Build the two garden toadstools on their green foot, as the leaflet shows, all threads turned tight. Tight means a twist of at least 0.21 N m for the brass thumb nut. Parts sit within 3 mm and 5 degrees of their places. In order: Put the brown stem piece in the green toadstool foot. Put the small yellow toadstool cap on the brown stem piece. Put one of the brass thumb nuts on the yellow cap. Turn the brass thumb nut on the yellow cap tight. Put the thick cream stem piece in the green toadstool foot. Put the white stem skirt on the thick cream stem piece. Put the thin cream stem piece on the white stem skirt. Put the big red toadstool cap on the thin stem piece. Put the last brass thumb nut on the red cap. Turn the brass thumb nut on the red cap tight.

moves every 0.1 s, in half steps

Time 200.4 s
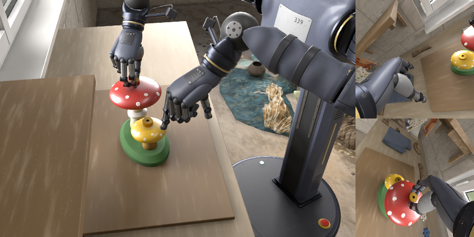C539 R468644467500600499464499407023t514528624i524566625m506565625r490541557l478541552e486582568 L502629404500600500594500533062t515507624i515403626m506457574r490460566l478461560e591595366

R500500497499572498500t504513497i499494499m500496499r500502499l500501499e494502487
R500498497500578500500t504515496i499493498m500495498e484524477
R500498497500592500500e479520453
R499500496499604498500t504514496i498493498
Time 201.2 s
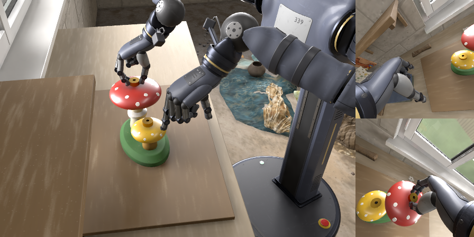C539 R468644466500600498401500515023t513528624i524565625m506566625r490543556l478542551e482580544 L502629404500600500594500533062t515507624i515403626m506457574r490460566l478461560e591595366

R498498501501538502500t502502500i500499500m500499500
R498498501t501499500i500502500m500501500
R498498501502502499500t502498500i500503500m500502500
Rt502497500i500504500m500503500
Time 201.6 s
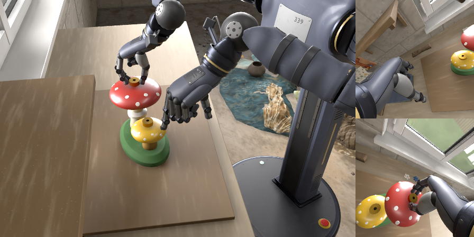C539 R468644466499600498403499525027t512525624i524567625m506567625r490543556l478542551e482579539 L502629404500600500594500533062t515507624i515403626m506457574r490460566l478461560e591595366

R500500500
hold
R500500500500492500500t500499500i500501500m500501500r500499502l500499501
R501500502500466500500t501499500i500501500m500501500r500497503l501497503e502498530
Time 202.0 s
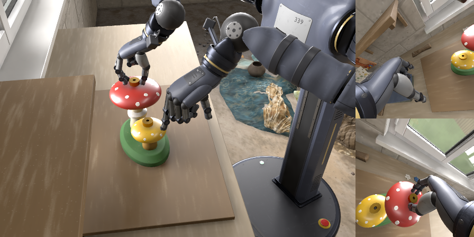C539 R468644466499600498402500519032t514523624i524570625m506570625r490542557l478541551e482579540 L502629404500600500594500533062t515507624i515403626m506457574r490460566l478461560e591595366

R501500502500440500500i500501500m500501500r500498506l500499504
R500500503501422502500i500501500m500501500r500499504l500499503
R500500503501412502500r500500503l500501504e504518583
R500500500500408500500r500500502l501499504
